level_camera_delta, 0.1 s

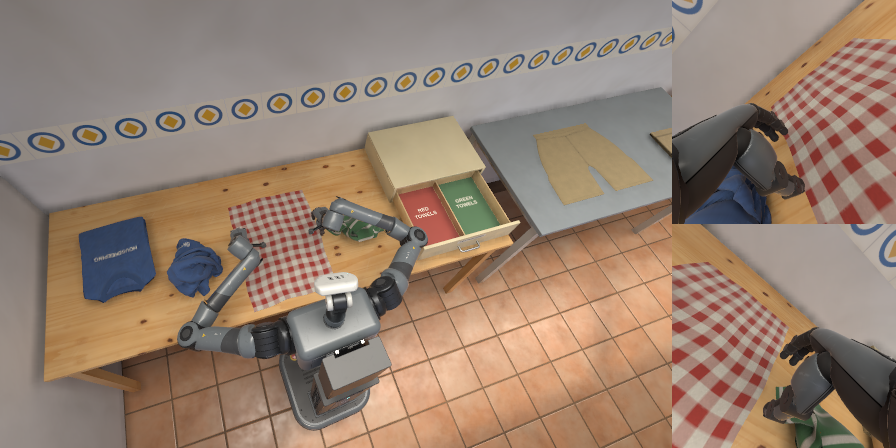R 40 1451 812, 1 100 -1, -33 1 94, 70, tips 17 3 123, 27 90 125, 6 90 125, -16 90 121. L -278 1478 716, 0 100 0, 32 0 -95, 70, tips 17 -4 123, 27 -90 125, 6 -91 125, -16 -90 121. Base. Camera 2379, 7 87 49, 100 -8 0

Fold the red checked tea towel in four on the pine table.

R488537499501501501500t500500500i500500500m500500500r500500500 L499522502500500500500t500500500i500500500m500500500r500500500 B500500500
